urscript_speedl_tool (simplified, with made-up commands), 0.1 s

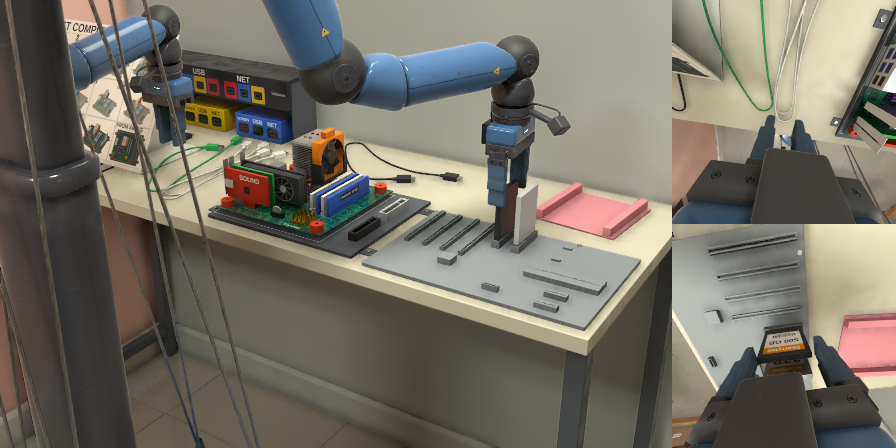R 276 566 1362, 0 100 1, 54 -1 84, 81. L -340 554 1644, 0 100 0, 82 0 -58, 26. Base. Camera 1489, -1 42 91, 100 3 0

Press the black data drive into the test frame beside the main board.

right: speedl(in_tool([0.000, 0.000, 0.000, 0.00, 0.00, 0.00]), a=5)
right: rq_move(36)
left: speedl(in_tool([0.000, 0.000, 0.000, 0.00, 0.00, 0.00]), a=5)
left: rq_move(183)
set_base([0.000, 0.000, 0.00])
